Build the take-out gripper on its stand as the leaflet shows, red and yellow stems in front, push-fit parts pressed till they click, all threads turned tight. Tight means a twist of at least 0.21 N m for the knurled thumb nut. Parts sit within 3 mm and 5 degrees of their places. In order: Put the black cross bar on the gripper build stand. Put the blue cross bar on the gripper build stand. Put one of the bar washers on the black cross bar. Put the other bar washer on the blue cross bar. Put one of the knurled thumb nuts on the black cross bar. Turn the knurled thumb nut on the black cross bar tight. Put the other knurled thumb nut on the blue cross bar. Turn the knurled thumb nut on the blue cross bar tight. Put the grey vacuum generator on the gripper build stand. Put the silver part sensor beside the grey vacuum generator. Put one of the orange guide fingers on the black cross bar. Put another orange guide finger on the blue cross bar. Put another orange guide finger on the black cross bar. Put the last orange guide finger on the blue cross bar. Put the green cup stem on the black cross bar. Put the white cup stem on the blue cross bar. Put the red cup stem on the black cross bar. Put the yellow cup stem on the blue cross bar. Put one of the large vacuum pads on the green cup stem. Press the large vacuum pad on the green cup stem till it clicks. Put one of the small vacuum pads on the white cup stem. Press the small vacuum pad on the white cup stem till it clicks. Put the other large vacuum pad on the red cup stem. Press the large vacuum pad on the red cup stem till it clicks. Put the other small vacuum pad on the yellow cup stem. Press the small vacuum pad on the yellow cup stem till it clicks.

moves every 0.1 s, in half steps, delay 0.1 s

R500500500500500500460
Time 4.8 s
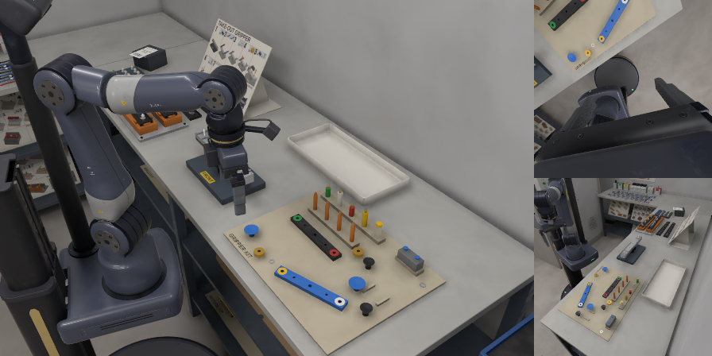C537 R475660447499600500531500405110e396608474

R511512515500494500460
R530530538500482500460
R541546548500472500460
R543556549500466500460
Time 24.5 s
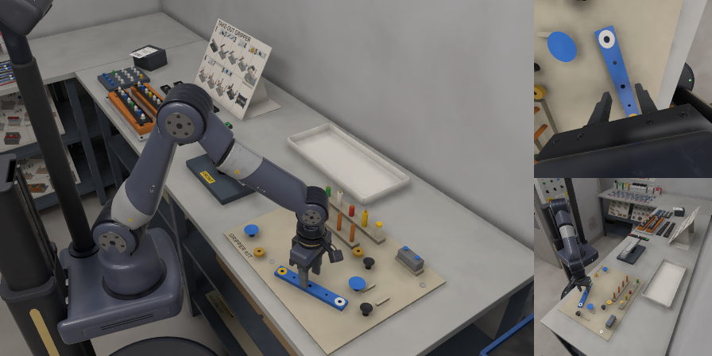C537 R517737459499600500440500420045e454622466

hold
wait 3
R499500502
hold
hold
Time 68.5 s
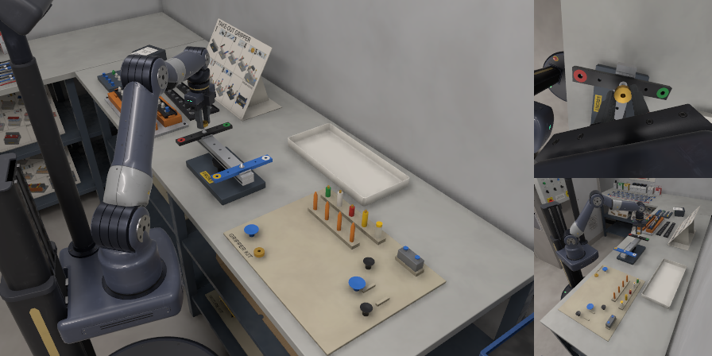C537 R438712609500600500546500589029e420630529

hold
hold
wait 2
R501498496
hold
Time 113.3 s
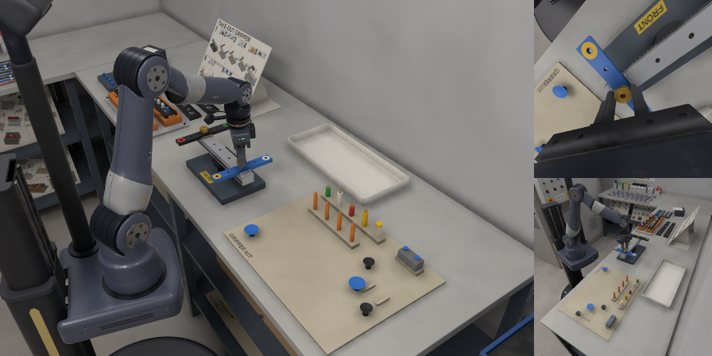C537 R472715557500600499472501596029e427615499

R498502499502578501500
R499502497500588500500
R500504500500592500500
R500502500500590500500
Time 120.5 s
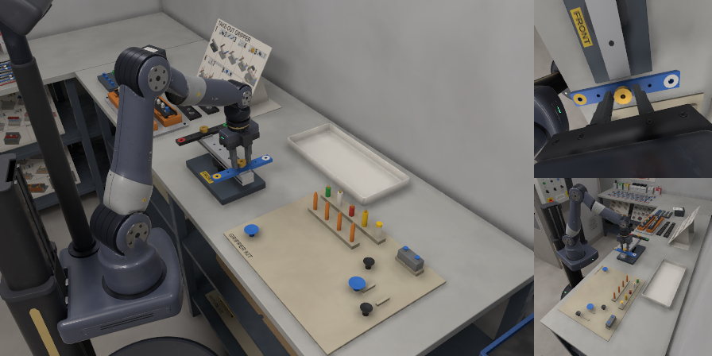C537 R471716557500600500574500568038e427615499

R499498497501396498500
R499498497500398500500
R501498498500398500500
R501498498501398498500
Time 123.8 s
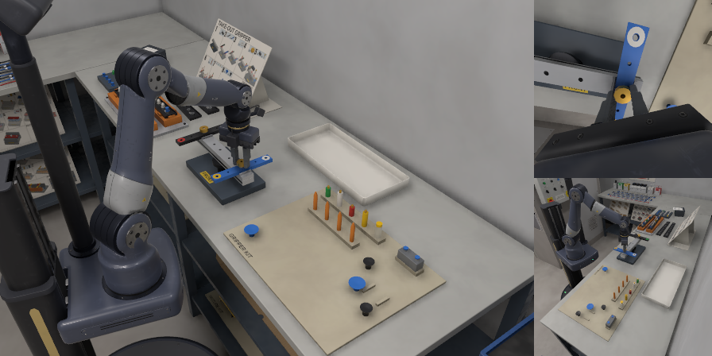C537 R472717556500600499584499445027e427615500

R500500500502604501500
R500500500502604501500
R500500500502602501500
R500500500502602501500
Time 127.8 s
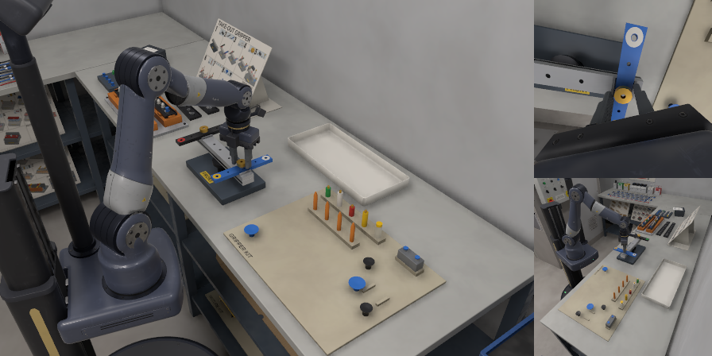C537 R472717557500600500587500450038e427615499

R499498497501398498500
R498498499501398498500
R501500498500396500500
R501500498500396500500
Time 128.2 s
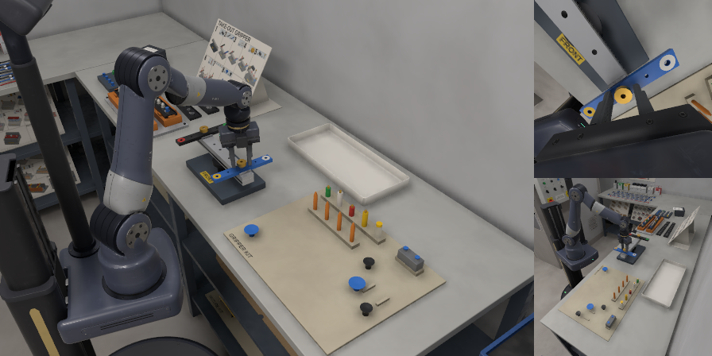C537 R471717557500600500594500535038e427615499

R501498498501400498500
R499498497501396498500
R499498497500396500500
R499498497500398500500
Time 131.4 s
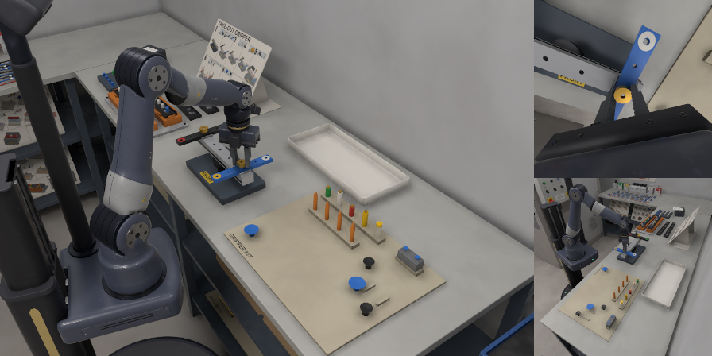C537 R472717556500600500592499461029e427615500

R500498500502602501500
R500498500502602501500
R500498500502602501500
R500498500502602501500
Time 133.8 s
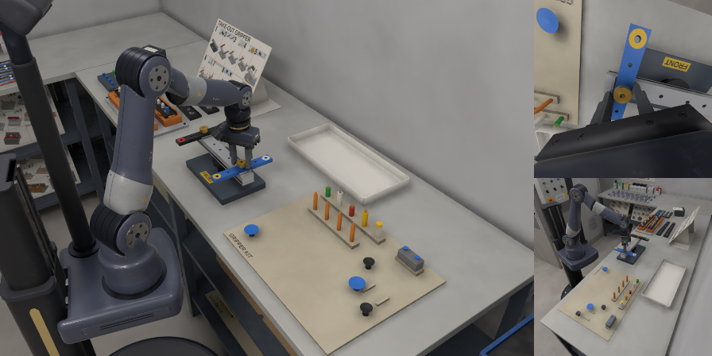C537 R472717557500600499410500544038e428615500

R501500498501418498500
R499500497500402500500
R499498497500400500500
R501498498501396498500
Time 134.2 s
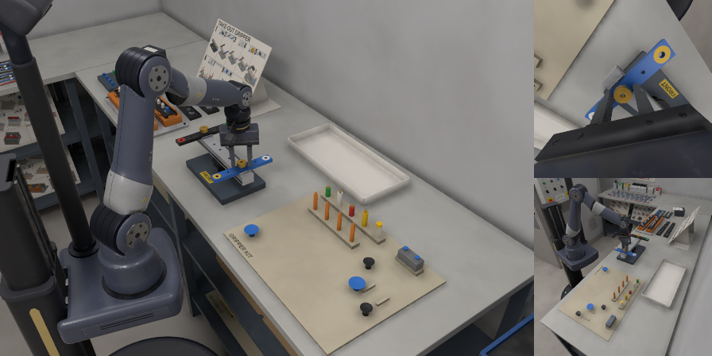C537 R471717557500600500401500484038e428615500

R499498497501398498500
R499498497500398500500
R501498498500398500500
R501500498500400500500
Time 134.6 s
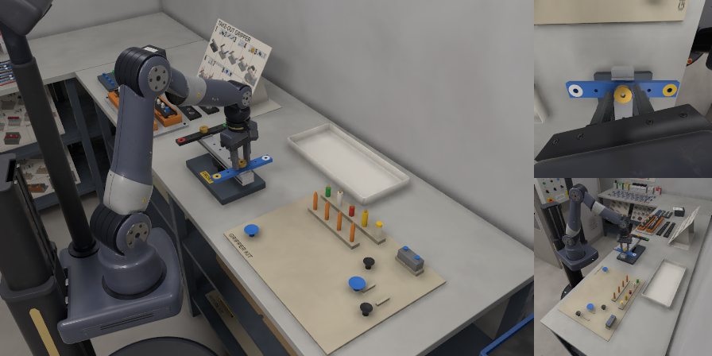C537 R472717557500600500442500419038e427615499

R499500497500398500500
R499500497501396498500
R499498497501398498500
R499498497500398500500
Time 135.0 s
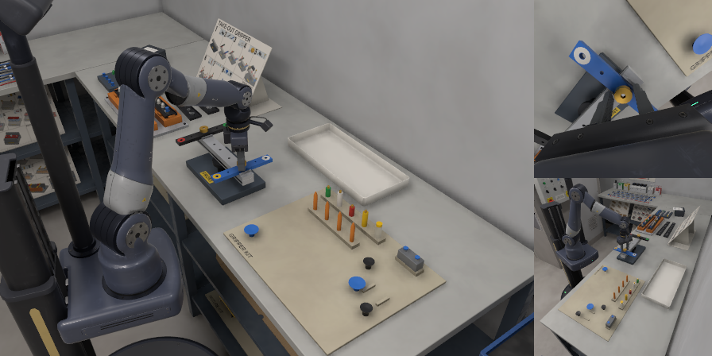C537 R472717557500600500506500400038e428615500

R501498498500398500500
R501500498500398500500
R499500497501400498500
R499498497501398498500
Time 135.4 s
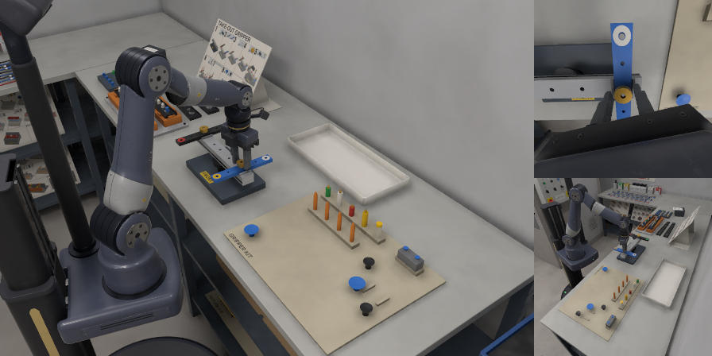C537 R472717557500600500580500440038e428615500

R499498497500396500500
R501498498500398500500
R501500498501398498500
R499498497501396498500
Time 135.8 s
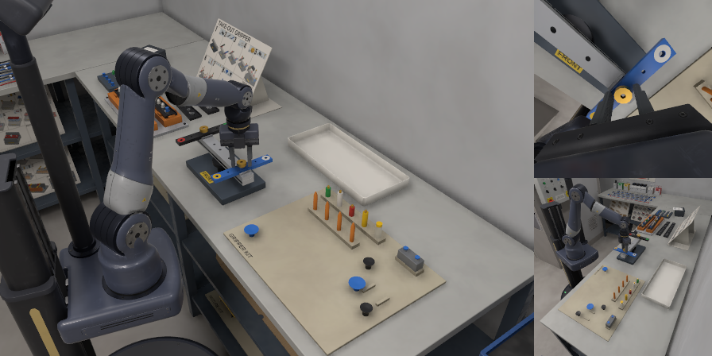C537 R472717557500600500599500514038e428615499

R499498497500396500500
R501498498500398500500
R501500498501398498500
R499500497501398498500
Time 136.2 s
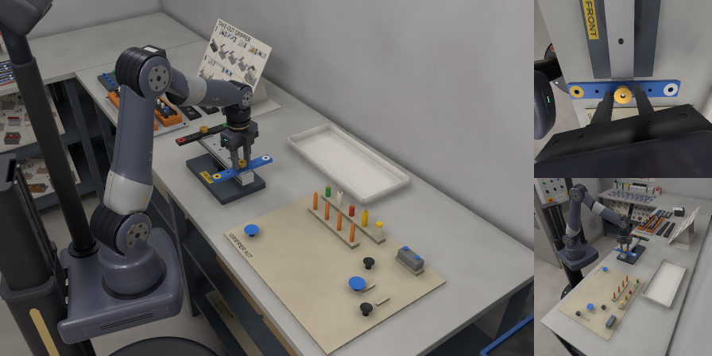C537 R472717556500600500567500574038e428615500

R499498497501400498500
R499498497500400500500
R499498497500396500500
R501500498501396498500
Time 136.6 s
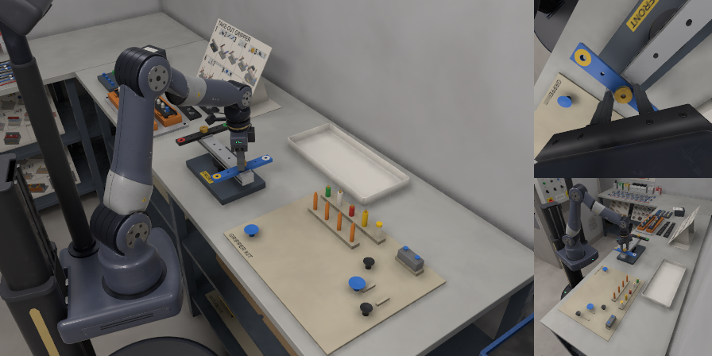C537 R471717556500600500486500599038e427615499

R501500498501404498500
R499498497500440500500
hold
hold
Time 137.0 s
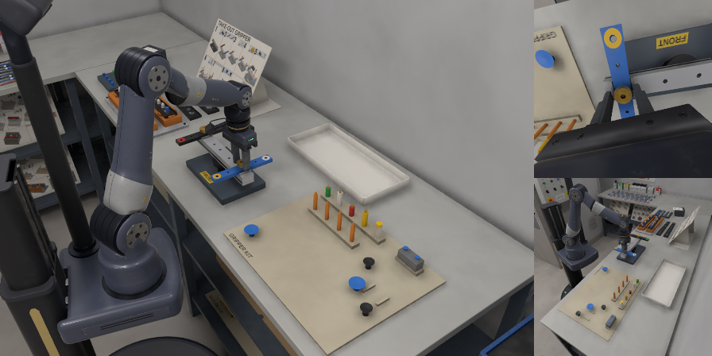C537 R471717556500600500436500576038e428615499

R501500498500500500500
hold
R499498497500500500462
R499498497
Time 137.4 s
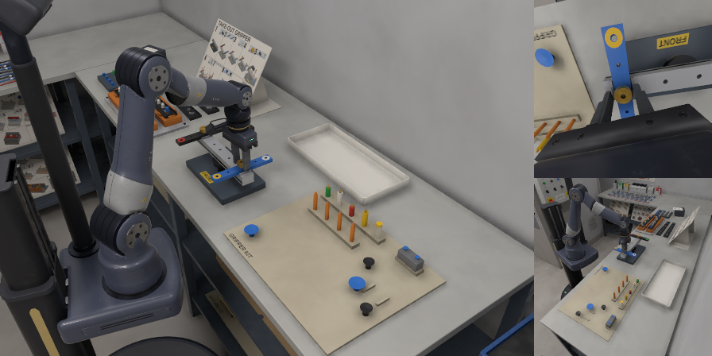C537 R472717556500600500435500576038e428615500

hold
hold
R501500498500508500500
R501500498500544500500
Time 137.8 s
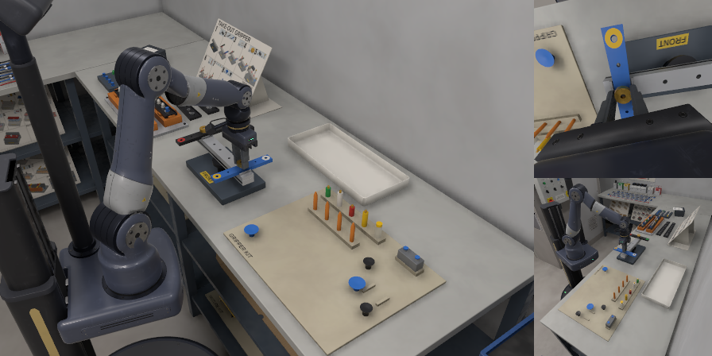C537 R471717556500600500436500577027e428615499

R501500498500582500500
R501500498500600500500
R501500498500600500500
R501500498500602500500
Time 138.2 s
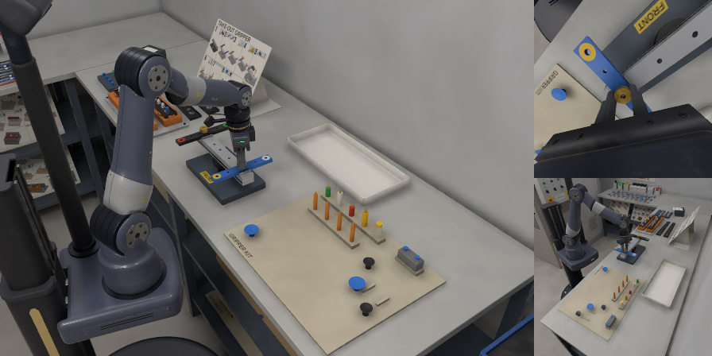C537 R471717556500600500492500600027e427615499

R501500496502602501500
R501500496502604501500
R500500496500604500500
R500500496500600500500
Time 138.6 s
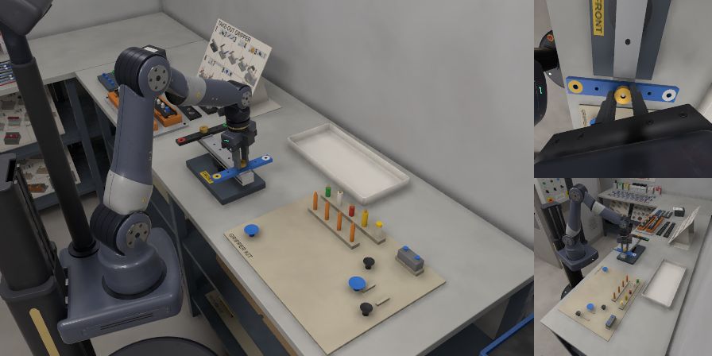C537 R471717557500600500565500576027e427615499

R500500496500600500500
R500500496501602503500
R500500496501602503500
R500500496499602502500
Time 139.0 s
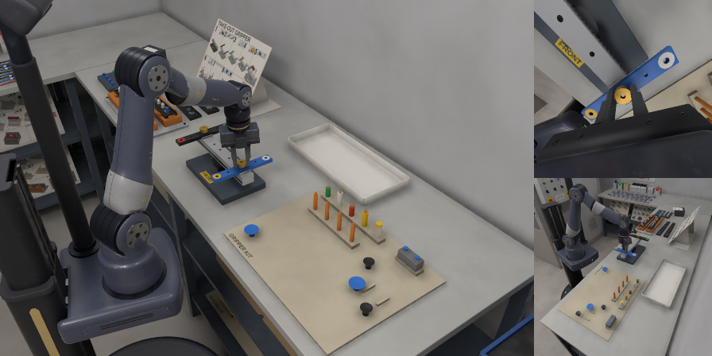C537 R472717557500600500598500519027e427615499

R500500496499604502500
R500500496499602502500
R498500495499604502500
R498500495499602502500
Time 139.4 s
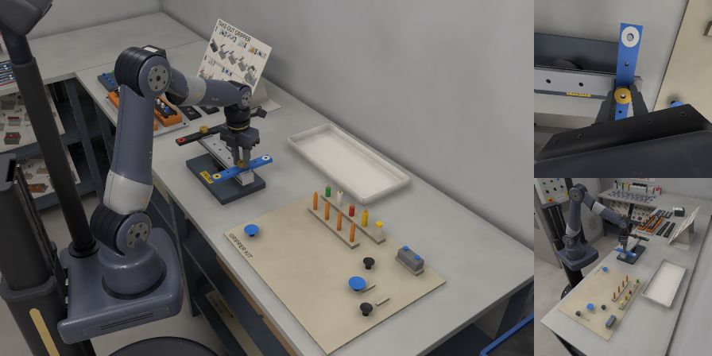C537 R472717557501600500577499436027e427615499

R498500495501600503500
R498500495501604503500
R497500497501602503500
R497500497501602503500
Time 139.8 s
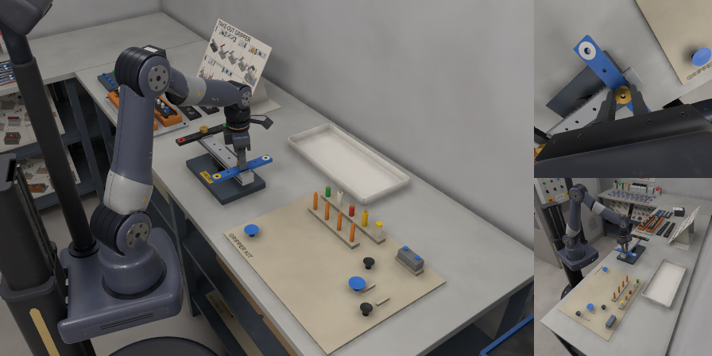C537 R472717556501600500520500402027e427615499

R497500497501604503500
R497500497501602503500
R497500497501604503500
R499500497502602501500
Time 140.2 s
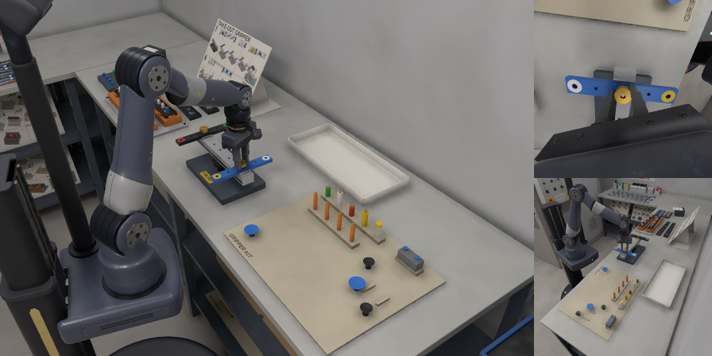C537 R472717556500600500437500423027e428615500

R499500497502602501500
R499500497502604501500
R499500497502602501500
R499500497502602501500
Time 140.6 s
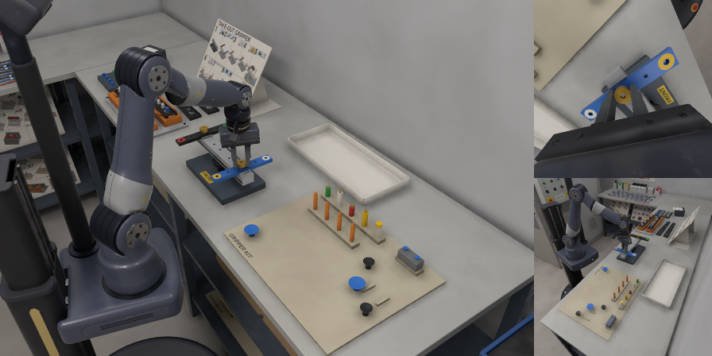C537 R472717556500600500401500490027e428615500

R499500497502594501500
R499500497500558500500
hold
R499500497500504500500
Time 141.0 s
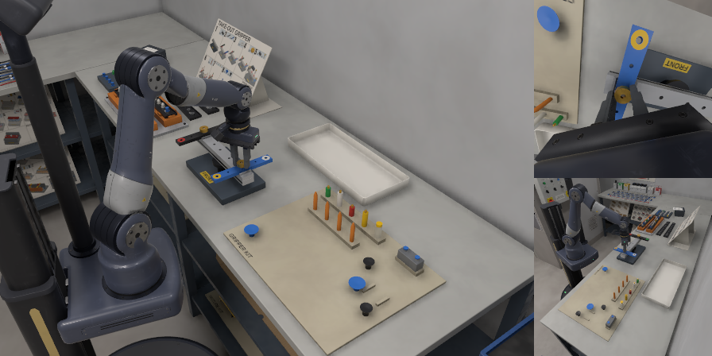C537 R471717556501600500409501542027e427615499

hold
hold
R499500497500500500511
hold
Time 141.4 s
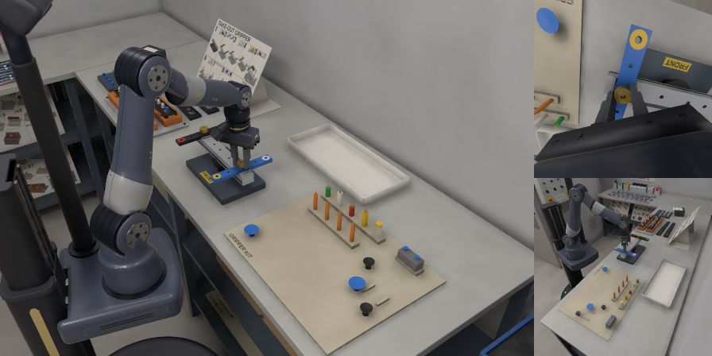C537 R471717556501600500410501544027e427615499

hold
hold
R501498498500492500500
R501498498500456500500
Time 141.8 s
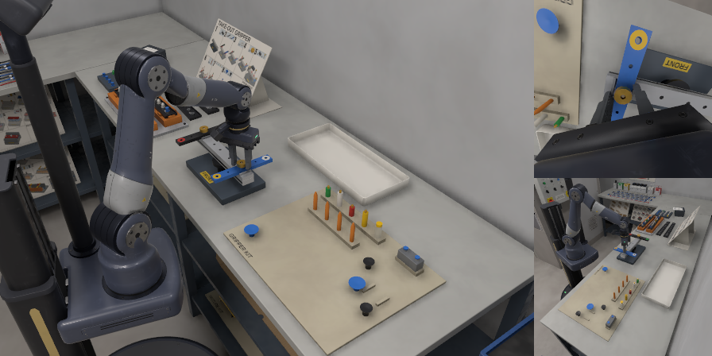C537 R471717556501600500410501543038e427615499

R501498498500420500500
R501500498500404500500
R501500498500400500500
R498498499500398500500
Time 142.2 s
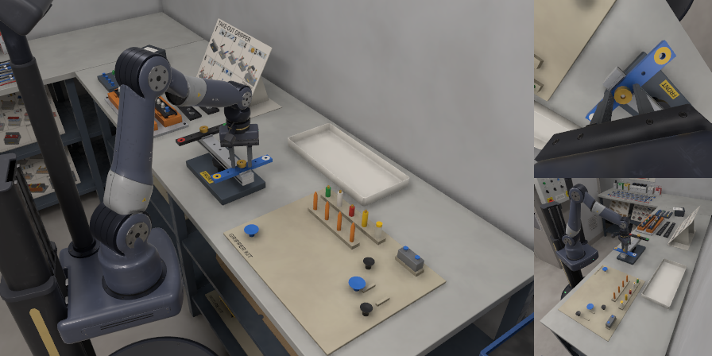C537 R472717556500600500401500485038e428615500

R498498499500398500500
R499498497502400501500
R501498498502400501500
R501498498501400498500
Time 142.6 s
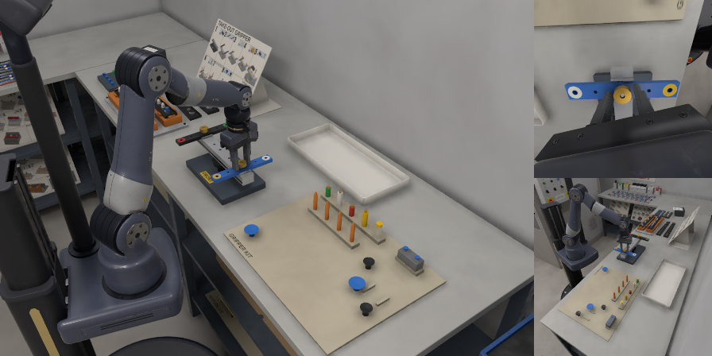C537 R471717556500600500440500420038e428615500

R499500497501398498500
R499500497500398500500
R501498498500400500500
R501498498500400500500
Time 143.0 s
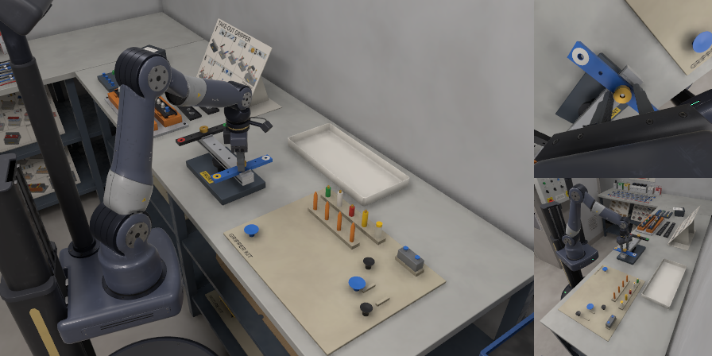C537 R471717556500600500513500401038e428615499

R499498497501400498500
R499500497501400498500
R499500497500400500500
R501500498500398500500
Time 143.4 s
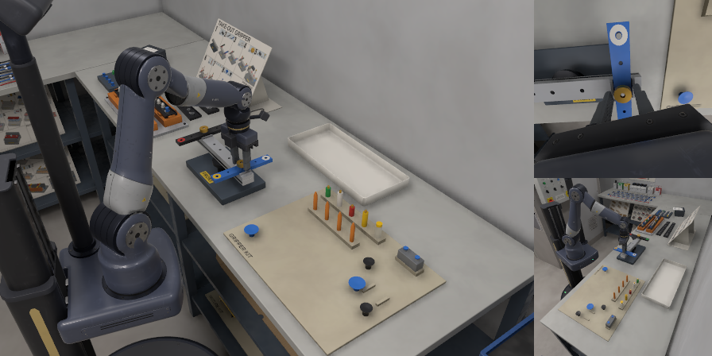C537 R471717556500600500578500437038e427615499

R501498498501398498500
R499498497501398498500
R499498497500400500500
R501500498500400500500
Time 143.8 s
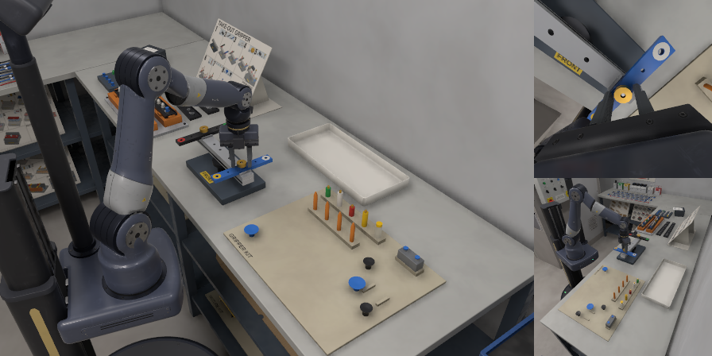C537 R471717556500600500600500510038e428615499

R501500498501398498500
R499498497501400498500
R499498497501406498500
R501498498500442500500
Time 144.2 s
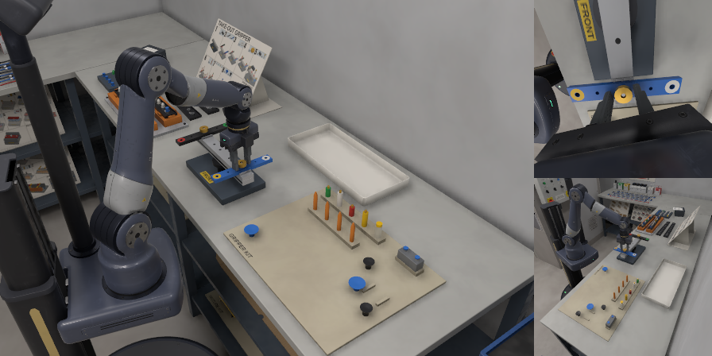C537 R471717556500600500565500576038e428615499

R501498498500480500500
hold
hold
R499500497500500500462
hold
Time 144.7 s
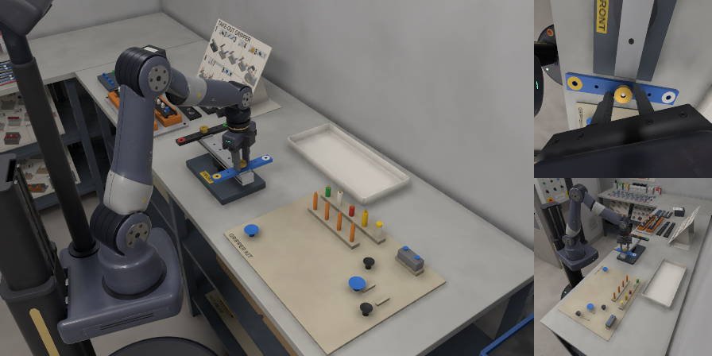C537 R472717556500600500552500586038e428615499

hold
hold
hold
hold
R499498497500524500500
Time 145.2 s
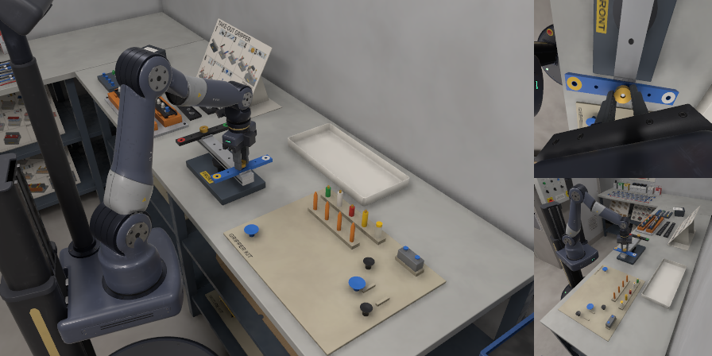C537 R472717556500600500551500586027e428615500

R499498497500568500500
R499498497500600500500
R499498497500608500500
R499498497499610502500
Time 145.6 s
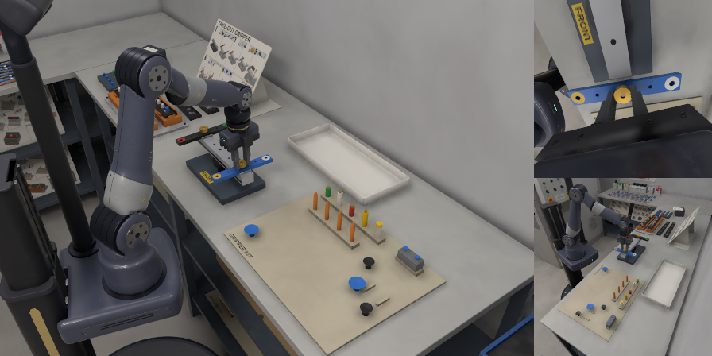C537 R472717556500600500583500555027e428615500

R499498497499608502500
R499498497499610502500
R499498497501608503500
R499498497501596503500
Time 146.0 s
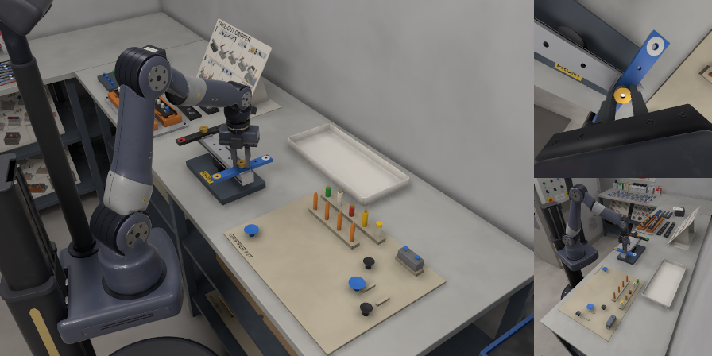C537 R472717556501600500597499476027e428615500

R499498497501574503500
R499498497500558500500
R499498497500554500500
R499498497501550503500
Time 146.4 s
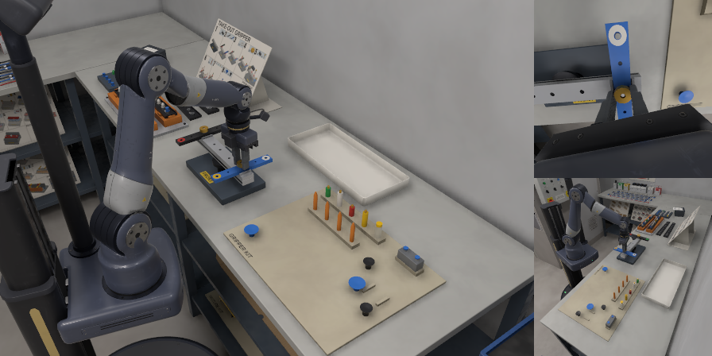C537 R471717556501600500566499425027e427615500

R499498497502550501500
R499498497500552500500
R499498497500552500500
R499498497502552501500
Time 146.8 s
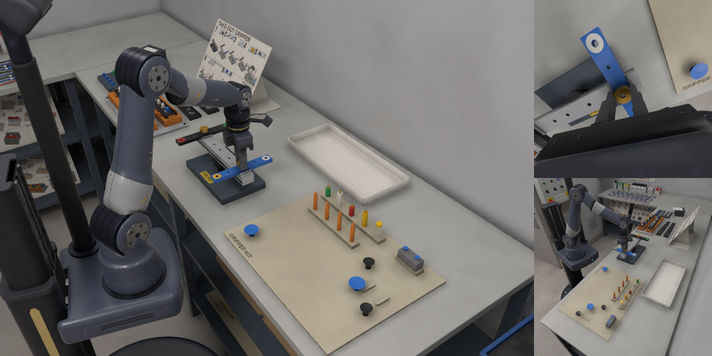C537 R471717556500600500533500405027e428615500

R499498497502552501500
R499498497502552501500
R499498497501552503500
R500498496499544502500
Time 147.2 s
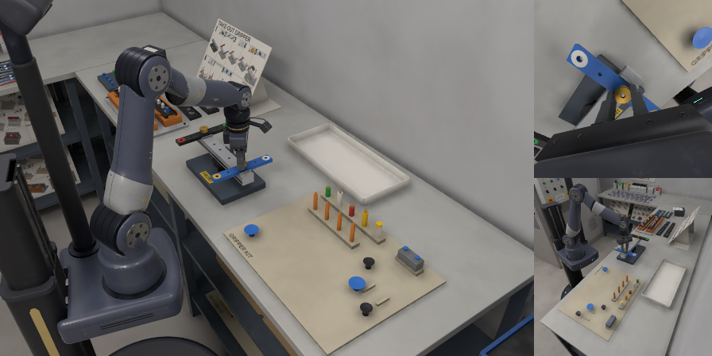C537 R471717556501600500494500400027e427615500

R500498496500532500500
R499498497500486500500
hold
hold
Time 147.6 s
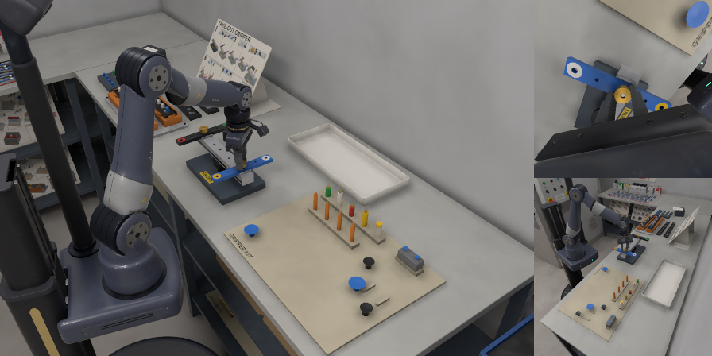C537 R471717556500600500479500402027e428615500

hold
hold
R499498497500496500540
R499498497500496500540
R501498498500498500540
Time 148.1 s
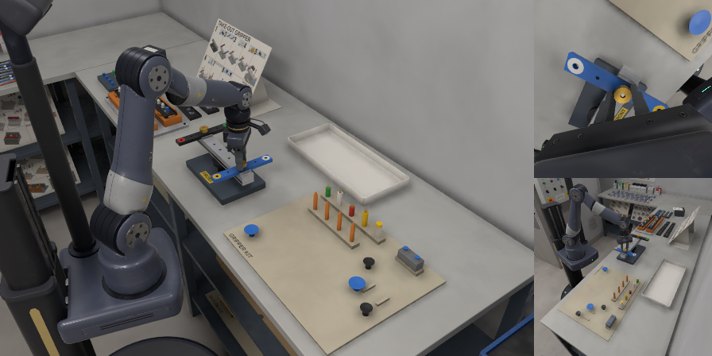C537 R471717556500600500483500401034e428615500

R501500498501498498540
R501500498501500498532
R499498497500500500500
hold
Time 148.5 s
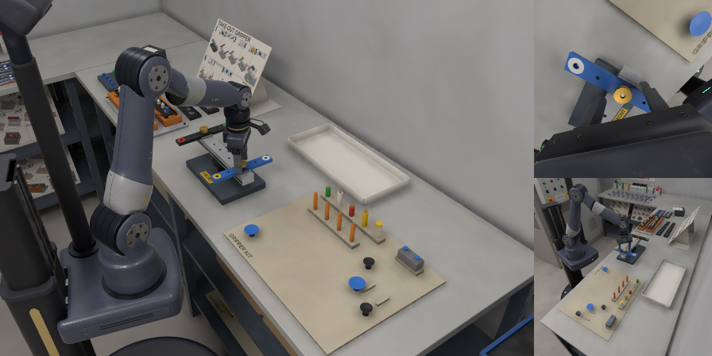C537 R471717556501600500484500401070e428615500

hold
hold
hold
R501490498
R501474498
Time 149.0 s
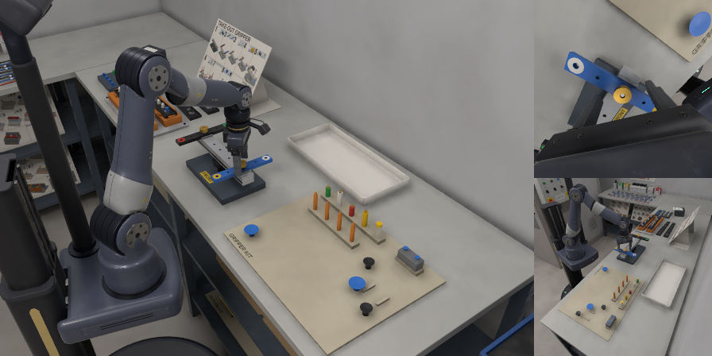C537 R471717556500600500484500401080e428615500

R513462488500498500500
R537460471501496498500
R560470457501492498500
R575484446501490498500
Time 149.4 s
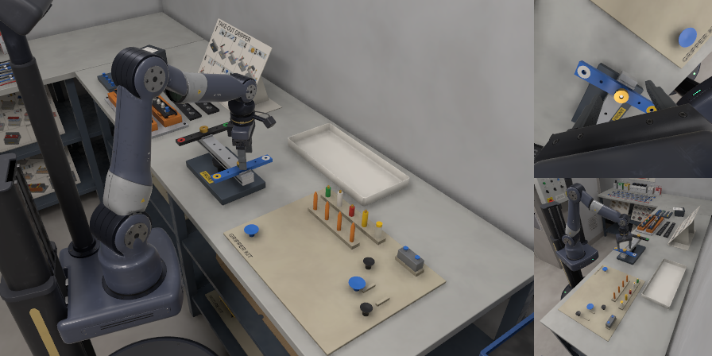C537 R477710553501600500487500401080e427614496

R584498438500488496500
R589506438498484495500
R586510439498484495500
R584510438500484494500
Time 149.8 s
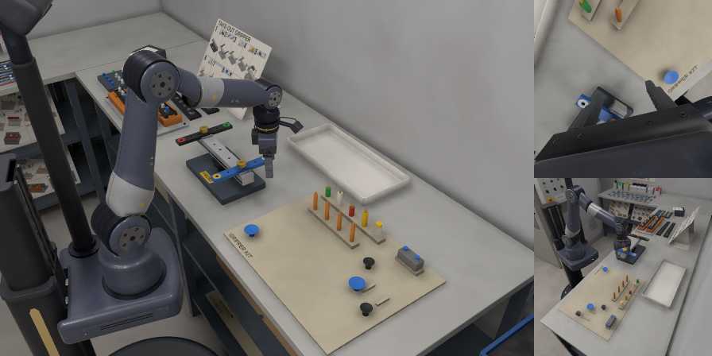C537 R496710540503600500497500400080e433615493

R584510438500482494500
R586510439500482494500
R586512439500482494500
R587512437501480492500
